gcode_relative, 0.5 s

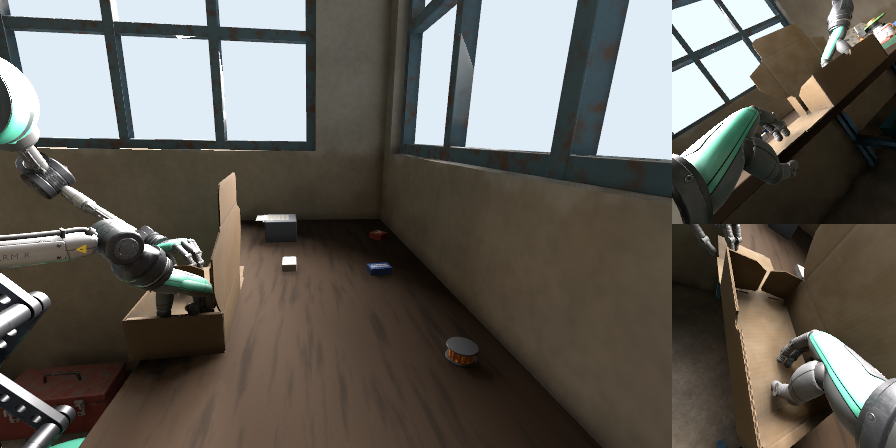R 504 -56 17, -1 -1 -100, 58 81 -2, 29, tips 15 25 124, 24 69 125, 6 69 125, -10 40 66, -21 39 60. L 417 231 2, 62 -36 -70, -61 35 -71, 40, tips 15 -19 124, 23 -74 125, 6 -74 125, -10 -40 66, -22 -40 59. Base. Camera 726 -611 360, 9 96 -25, 100 -8 2

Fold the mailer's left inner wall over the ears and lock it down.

T1 G91 G1 X0.0 Y0.0 Z0.0 A0.0 B0.0 C0.0 S34.2
T1 M100 (index) -0.9 0.8 0.8
T2 G91 G1 X21.3 Y-1.1 Z38.5 A2.4 B3.8 C-10.1 S39.8
